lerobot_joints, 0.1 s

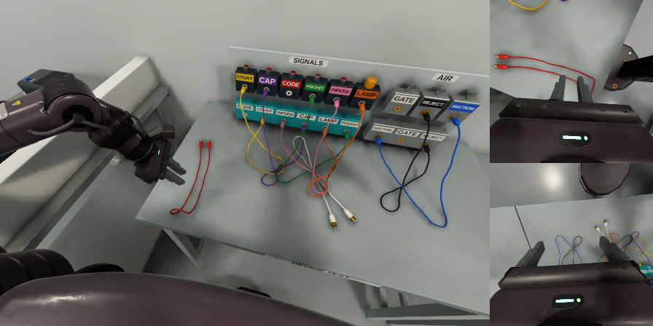R joints 11 146 6 110 -84 58 110, 344 -383 381, 0 0 -100, 0 100 0, 110. L joints 113 89 -113 127 -67 12 -123, 390 270 117, 16 -39 -91, -95 -31 -4, 23. Torso joints 738. Base. Head 14 52. Camera 126 19 583, 60 15 -79, 24 -97 0
{"right_j1.pos": 11.3, "right_j2.pos": 146.1, "right_j3.pos": 5.5, "right_j4.pos": 110.4, "right_j5.pos": -84.4, "right_j6.pos": 58.2, "right_j7.pos": 110.4, "right_grip.pos": 100, "left_j1.pos": 112.6, "left_j2.pos": 89.3, "left_j3.pos": -113.1, "left_j4.pos": 126.9, "left_j5.pos": -67.5, "left_j6.pos": 11.8, "left_j7.pos": -122.8, "left_grip.pos": 21, "t1.pos": 738.4, "forward.pos": 0.0, "left.pos": 0.0, "turn_left.pos": 0.0, "pan.pos": 14.0, "tilt.pos": 51.9}

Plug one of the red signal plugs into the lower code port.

{"right_j1.pos": 11.3, "right_j2.pos": 146.1, "right_j3.pos": 5.5, "right_j4.pos": 110.4, "right_j5.pos": -84.4, "right_j6.pos": 58.2, "right_j7.pos": 110.4, "right_grip.pos": 100, "left_j1.pos": 111.6, "left_j2.pos": 90.5, "left_j3.pos": -112.7, "left_j4.pos": 128.4, "left_j5.pos": -64.2, "left_j6.pos": 7.3, "left_j7.pos": -114.4, "left_grip.pos": 21, "t1.pos": 738.4, "forward.pos": 0.0, "left.pos": 0.0, "turn_left.pos": 0.0, "pan.pos": 13.9, "tilt.pos": 51.9}
